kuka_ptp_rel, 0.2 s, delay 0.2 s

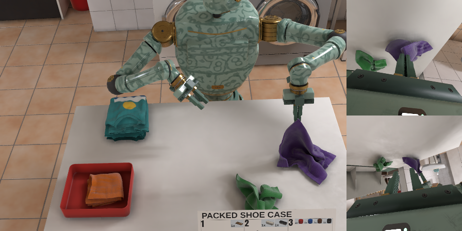R joints 64 47 -40 137 -133 80 172, 469 -73 180, 41 71 -57, -87 49 0, 29. L joints 121 57 -95 106 120 -104 79, 566 294 173, 29 3 -96, 4 100 4, 3. Torso joints 208. Base. Camera 1807 -70 1455, -71 -7 -71, -2 100 -8

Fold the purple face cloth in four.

L: PTP_REL {A1 0.96, A2 -0.59, A3 2.29, A4 -0.75, A5 2.19, A6 -1.26, A7 -6.21}
L: GRIP(0.0)
